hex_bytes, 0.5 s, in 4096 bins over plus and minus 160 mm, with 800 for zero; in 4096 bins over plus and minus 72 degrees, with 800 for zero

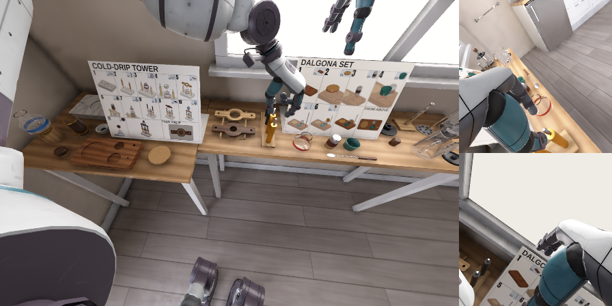R 293 168 488, -1 100 0, 1 0 100, 119, tips 21 -14 152, 30 130 154, 6 130 155. L 174 363 415, -1 100 -1, -96 -1 29, 21, tips 21 -29 153, 22 -87 155, 9 -54 93. Base. Camera 550, 0 83 55, 100 0 0

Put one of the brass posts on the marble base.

8008008008008008000008008008008008008008008008007E67F38D18057FE805D3A800800800800800800800800800800800800
